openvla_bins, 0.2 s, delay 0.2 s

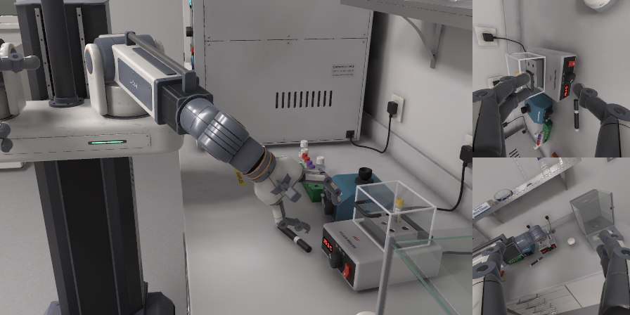R -276 -76 567, 97 10 22, 8 71 -70, 126, tips 0 -75 146, 12 74 147, -12 74 147. L 153 100 856, 71 55 45, -65 75 12, 59, tips 0 39 146, 12 -37 147, -12 -38 147. Camera 612, 0 -92 -38

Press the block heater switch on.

done
